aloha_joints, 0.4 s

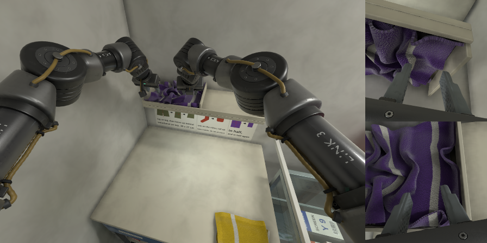R joints 104 -11 -117 34 -59 1 -35, 800 -35 604, 62 -4 -78, -6 -100 0, 44. L joints 106 4 -127 43 -44 17 -50, 830 149 602, 57 -13 -81, 22 97 0, 44. Torso joints 934. Base. Head 0 40. Camera 135 0 978, 76 0 -65, 0 -100 0
[1.852, 0.074, -2.215, 0.745, -0.760, 0.297, -0.871, 0.40, 1.807, -0.200, -2.040, 0.601, -1.038, 0.016, -0.607, 0.40, 0.934, 0.000, 0.000, 0.000, -0.001, 0.701]

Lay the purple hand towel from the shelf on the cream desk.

[1.836, 0.073, -2.217, 0.741, -0.756, 0.294, -0.871, 0.40, 1.788, -0.200, -2.044, 0.595, -1.027, 0.012, -0.610, 0.40, 0.934, 0.000, 0.000, 0.000, -0.001, 0.702]
